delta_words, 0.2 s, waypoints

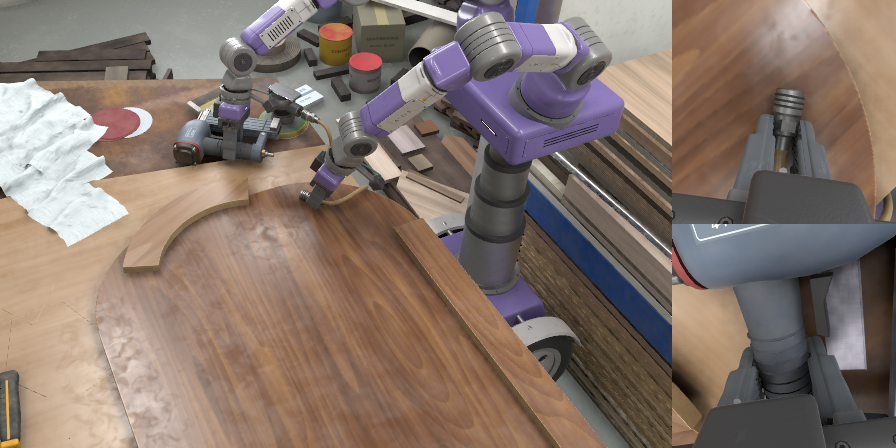R -222 1213 1511, -10 96 -26, 18 27 95, 38. L -23 1195 1331, -36 91 19, 47 0 88, 18. Camera 1234, 1 69 72, 100 -1 0

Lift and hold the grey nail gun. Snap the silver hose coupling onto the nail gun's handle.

R right 0 close 38 L left 4 up 25 away 11 tipaway 0 close 18
